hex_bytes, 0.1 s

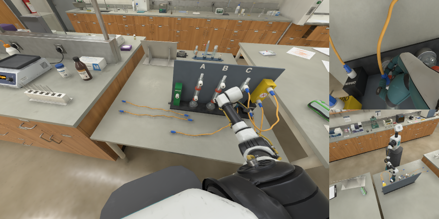R 518 577 526, 83 33 44, -35 93 -4, 2, tips 21 35 104, 19 59 108, 7 45 62, -10 43 56, -22 42 51. Base. Head -19 49. Camera 708, 0 76 64, 100 0 0

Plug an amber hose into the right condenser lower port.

800800800800800800FFF800800800800800800800800800800800800800800800800800800800800
